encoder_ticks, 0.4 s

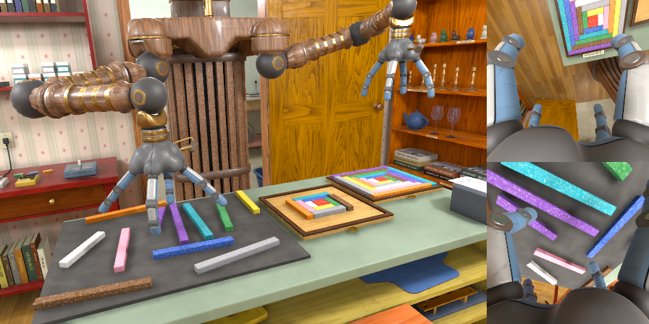R joints 58 82 -91 108 82 -92 69, 651 -297 77, 0 1 -100, 95 -31 0, 154, tips 0 -87 179, 146 0 157, 0 87 179, -146 0 158. L joints 97 103 -76 117 108 -96 148, 465 553 298, 0 0 -100, 57 -82 0, 195, tips 0 110 179, 110 0 179, 0 -110 179, -110 0 179. Torso joints 318. Camera 1461 -349 418, -91 30 -27, 32 95 -4
2702,2979,1018,3280,2980,1007,2827,154,0,-87,179,146,0,157,0,87,179,-146,0,158,3151,3220,1183,3383,3277,958,3730,195,0,110,179,110,0,179,0,-110,179,-110,0,179,318

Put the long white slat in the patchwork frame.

2798,2980,1016,3245,2979,1011,2761,155,0,-87,179,145,0,158,0,88,179,-146,0,158,3150,3220,1183,3383,3277,958,3730,195,0,110,179,110,0,179,0,-110,179,-110,0,179,318
